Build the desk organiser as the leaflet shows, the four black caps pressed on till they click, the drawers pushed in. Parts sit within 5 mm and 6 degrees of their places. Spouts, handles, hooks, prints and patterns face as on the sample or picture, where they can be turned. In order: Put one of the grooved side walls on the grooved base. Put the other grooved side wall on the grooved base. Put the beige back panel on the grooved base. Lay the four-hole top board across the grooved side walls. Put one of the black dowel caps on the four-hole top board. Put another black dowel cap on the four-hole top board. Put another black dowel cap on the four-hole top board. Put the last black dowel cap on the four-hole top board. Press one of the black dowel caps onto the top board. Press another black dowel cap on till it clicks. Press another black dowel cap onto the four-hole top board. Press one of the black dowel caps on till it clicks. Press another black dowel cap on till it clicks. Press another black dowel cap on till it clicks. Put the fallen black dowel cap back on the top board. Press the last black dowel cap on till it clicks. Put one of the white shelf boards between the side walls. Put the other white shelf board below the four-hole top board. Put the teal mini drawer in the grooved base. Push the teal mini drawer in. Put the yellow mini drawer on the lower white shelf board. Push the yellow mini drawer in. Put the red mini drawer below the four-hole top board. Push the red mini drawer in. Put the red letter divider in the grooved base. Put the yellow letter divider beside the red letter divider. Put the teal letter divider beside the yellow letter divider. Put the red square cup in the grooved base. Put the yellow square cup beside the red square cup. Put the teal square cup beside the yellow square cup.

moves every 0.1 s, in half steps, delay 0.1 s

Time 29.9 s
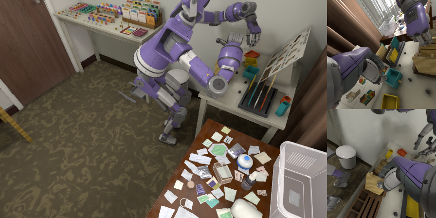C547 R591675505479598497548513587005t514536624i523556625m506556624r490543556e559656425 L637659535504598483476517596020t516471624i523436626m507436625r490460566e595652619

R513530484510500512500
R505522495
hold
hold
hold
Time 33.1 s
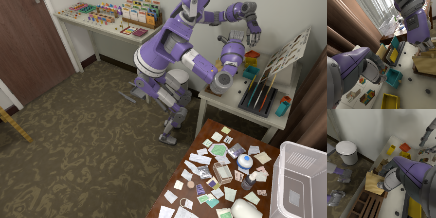C547 R592678509476596488550523583005t514536624i525556625m506556624r490543556e566654430 L638660535504598483476517596020t516471624i523436626m507436625r490460566e595652619

R496506469527502499500
R509514469527502510500
R516524475520500512500
R511528486510500510500
R505522495t502514496m500493498
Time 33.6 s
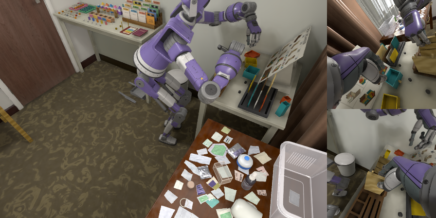C547 R592678502478597509552504585005t514536624i525556625m506556624r490543556e551658420 L638660535504598483476517596020t516471624i523436626m507436625r490460566e595652619

R501518496499500504500
hold
hold
hold
R500510502t503522491i497491497m499489495
R500512502t504526489i497489496m499487494
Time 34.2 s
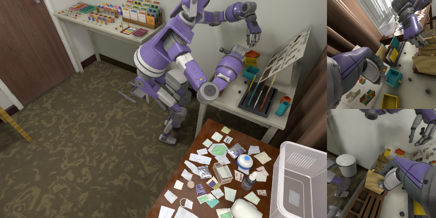C547 R593681501475596512551503586005t514536624i524555625m506556625r490543556e550659420 L638660535504598483476517596020t516471624i523436626m507436625r490460566e595652619

R498514500t504527488i497488495m499487493
R498514500
R498512500m498486493
hold
R498510500500500502500
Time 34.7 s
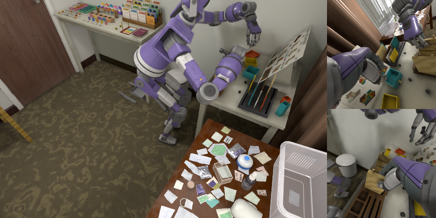C547 R593682501475596512551503586004t515537624i524555625m506555624r490543556e550660420 L637659535504598483476517596020t516471624i523436626m507436625r490460566e595652619

hold
hold
hold
R500510498
hold
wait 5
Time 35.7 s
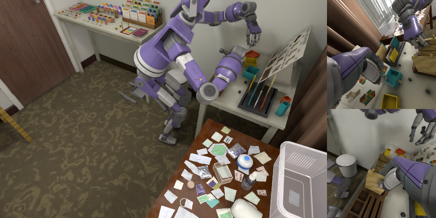C547 R593682501474596512551503586004t514537624i524555625m503555625r490543556e550660420 L637659535504598483476517596020t516471624i523436626m507436625r490460566e595652619

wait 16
Ri497487494
hold
hold
hold
hold
hold
hold
hold
hold
Rt503526489
hold
R496504499
R494500499t502520492i498490496m502489494
R494500499t501507498i499497499m501496499
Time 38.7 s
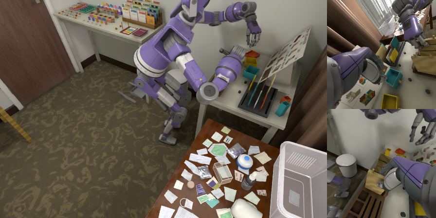C547 R593682501474596512551503586004t514536624i524555625m503555624r490543556e550660420 L637659535504598483476517596020t516471624i523436626m507436625r490460566e595652619

Rt500499500i500501500m499500500
R498500502502500500500t500499500i500501500m499501500
Rt500499500i500502500m499502500
Rt500499500i500502500m499503500
Rt501496500i500506500m499506500r500499502
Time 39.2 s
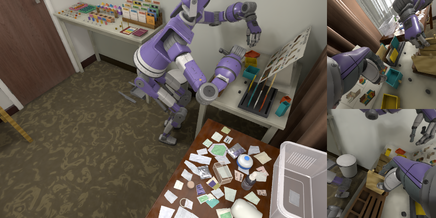C547 R592682501474596512552503586009t514533624i524557625m504557625r490543556e549660419 L638659535504598483476517596020t516471624i523436626m507436625r490460566e595652619

Rt501495500i500506500m501506500r500499505
Rt501497500m502504500r500497506
Rm502502500r500498506
R500494500i500501500m502501500r500499505
R500462500
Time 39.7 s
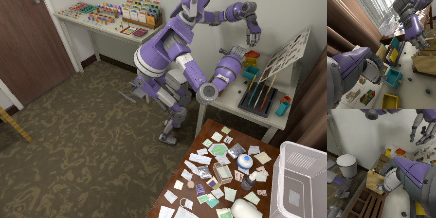C547 R592682501474596512551503586019t515529624i524563625m505563625r490540562e549660420 L638659535504598483476517596020t516471624i523436626m507436625r490460566e595652619

R500426500r500500502
R496404497
R491396496
R496394499
R507400504
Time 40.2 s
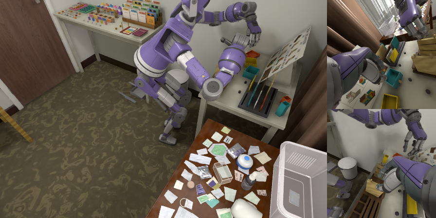C547 R591663500474596512552503586020t515529624i524564625m506564625r490540566e555652419 L638660535504598483476517596020t516471624i523436626m507436625r490460566e595652619

R507436504
R504476503
hold
hold
hold
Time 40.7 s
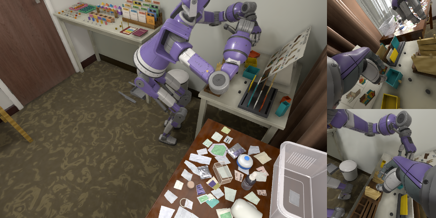C547 R592649501474596512552503586020t515529624i524564625m506564625r490540566e561644421 L638660535504598483476517596020t516471624i523436626m507436625r490460566e595652619

hold
hold
R506504499495508503500e502486498
R518508500490520508500
R533514499485532511500e514466503
R548520496479546514500e518454504
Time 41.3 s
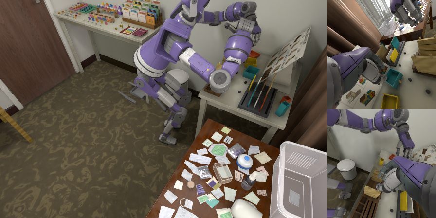C547 R594651501471595511559509580020t515529624i524564625m506564625r490540566e562642421 L638659535504598483476517596020t516471624i523436626m507436625r490460566e595652619

R559522490473560513500e521444506
R572522480471574510500e522436511
R580522468471582504500e518430510
R589516453471588494500e514422511
R590508441472588486500e510422512
